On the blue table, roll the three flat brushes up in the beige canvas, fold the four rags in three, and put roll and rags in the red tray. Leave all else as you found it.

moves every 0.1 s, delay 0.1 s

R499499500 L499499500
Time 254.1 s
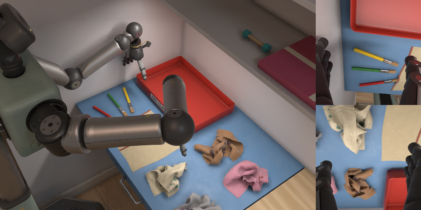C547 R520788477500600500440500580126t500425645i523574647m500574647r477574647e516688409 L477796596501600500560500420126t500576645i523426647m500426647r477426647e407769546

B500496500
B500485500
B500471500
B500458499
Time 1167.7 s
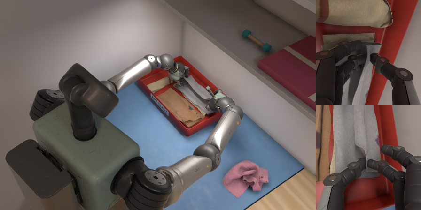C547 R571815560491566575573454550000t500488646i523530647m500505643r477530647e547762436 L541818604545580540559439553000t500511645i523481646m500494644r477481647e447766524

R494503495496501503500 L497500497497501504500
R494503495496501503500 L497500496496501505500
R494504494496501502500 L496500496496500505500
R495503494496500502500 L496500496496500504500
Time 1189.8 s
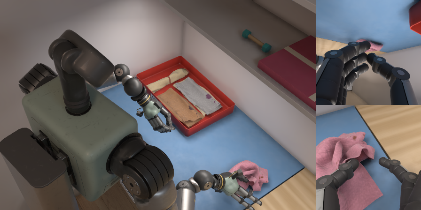C547 R596821445583552521524501403034t500474645i523594636m500526647r477597634e522775355 L517793497565567465548500588000t500506645i523494646m500491647r477495646e399760513

R495494496499503513500r500500499
R494494497499504514500r500497502
R494494497499504515500
R495495498498504515500
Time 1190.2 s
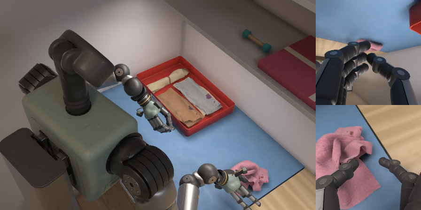C547 R594819444572567516519503402034t500474645i523594636m500526647r477596634e522775357 L517793497565567465548500588000t500506645i523494646m500491647r477495646e399760513

R495496498498504515500
R496497499499504515500
R496498499499504515500
R496499499499503515500
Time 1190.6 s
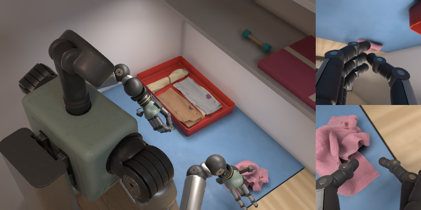C547 R592818443556582510512504401034t500474645i523594636m500526647r477595635e523776362 L517793497565567465548500588000t500506645i523494646m500491647r477495646e399760513

R497500499498503515500
R496502500498504515500 L499499499
R497502500499504514500
R496503500499504515500
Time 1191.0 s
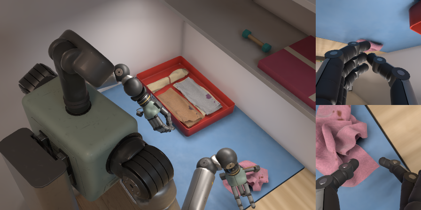C547 R590819443536593505506503400034t500474645i523594636m500526647r477595635e523777370 L517793497565567465548500588000t500506645i523494646m500491647r477495646e399760513

R496504501499504515500
R497506502499504515500
R497507502498503515500
R497506501499503512500
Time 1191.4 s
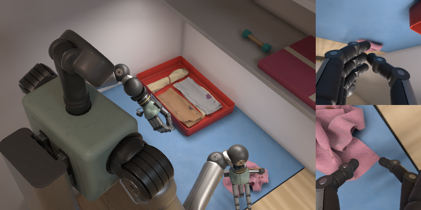C547 R588822444514599502500502400034t500474645i523594636m500526647r477595635e525777380 L517793497565567465548500588000t500506645i523494646m500491647r477495646e399760513

R498504501499503508500
R498502501500501505500
R499500499500500502500
hold
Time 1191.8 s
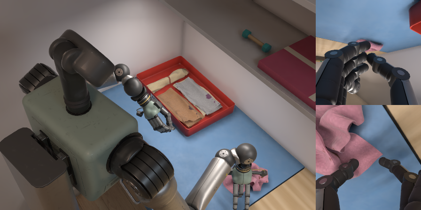C547 R587824445503600500497500400034t500474645i523594636m500526647r477595635e526777384 L517793497565567465548500588000t500506645i523494646m500491647r477495646e399760513

R500499499
hold
hold
R500502500
R499505501
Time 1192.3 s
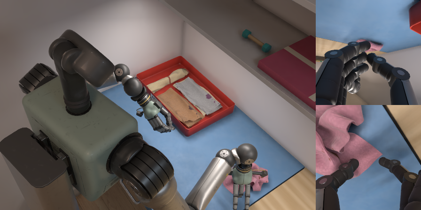C547 R587824445503600500498500400034t500474645i523594636m500526647r477595635e526777384 L517793497565567465548500588000t500506645i523494646m500491647r477495646e399760513

R499507501
R499506501
R499504501
hold
